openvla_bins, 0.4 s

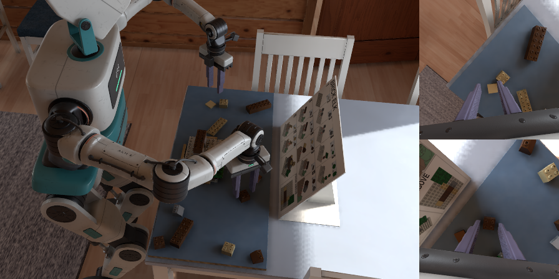R 110 162 1453, -1 68 73, -91 29 -29, 46. L 21 -204 1751, -1 69 73, 70 52 -48, 41. Base. Camera 1224, 1 -68 -73

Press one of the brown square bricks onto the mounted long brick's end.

128 130 130 128 127 127 92 128 128 128 128 128 128 83 128 128 128
